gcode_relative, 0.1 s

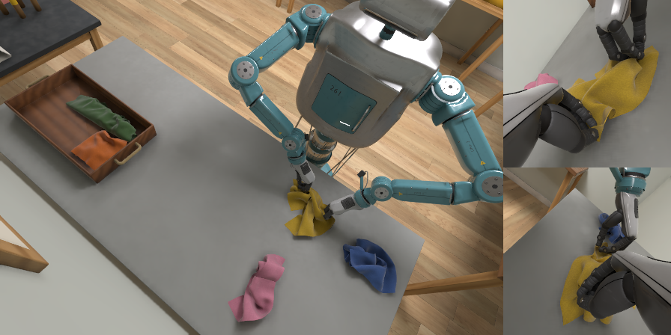R 377 44 826, -1 0 -100, 27 96 -1, 0, tips 15 44 122, 20 53 124, 4 55 123. L 409 203 826, 0 0 -100, -84 54 0, 0, tips 16 -41 122, 21 -56 124, 4 -56 124. Base. Camera 938 69 1792, -44 -20 -87, -59 80 12

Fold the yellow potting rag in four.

T1 G91 G1 X0.6 Y-0.4 Z5.1 A0.0 B0.0 C-0.5 S0.0
T1 M100 (thumb) -1.3 -10.0 4.2
T1 M100 (index) 0.8 7.0 3.1
T1 M100 (middle) 0.0 1.1 2.0
T2 G91 G1 X0.3 Y-0.6 Z3.9
